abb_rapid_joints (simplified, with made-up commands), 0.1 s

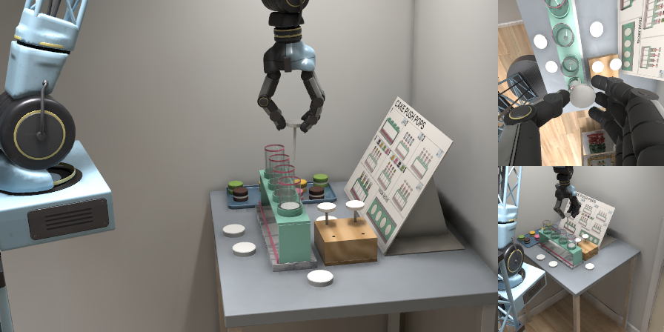R joints -7 16 1 115 -2 47 37, 622 66 318, 4 -2 -100, 88 -47 4, 38, tips 0 -29 175, 30 24 177, 0 32 178, -30 25 177. Torso joints 620. Base. Camera -35 -1367 761, 34 88 -33, 93 -37 -4
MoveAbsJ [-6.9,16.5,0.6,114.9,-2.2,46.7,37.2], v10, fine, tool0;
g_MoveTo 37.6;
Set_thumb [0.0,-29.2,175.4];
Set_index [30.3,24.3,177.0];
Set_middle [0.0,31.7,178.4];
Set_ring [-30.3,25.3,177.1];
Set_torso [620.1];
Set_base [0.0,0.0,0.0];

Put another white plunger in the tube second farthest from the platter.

MoveAbsJ [-7.0,16.2,3.5,116.4,-2.5,45.6,29.4], v200, fine, tool0;
g_MoveTo 22.7;
Set_thumb [0.0,-25.0,174.3];
Set_index [30.3,23.8,176.3];
Set_middle [0.0,22.7,176.4];
Set_ring [-30.3,25.4,177.0];
Set_base [0.1,0.0,0.0];
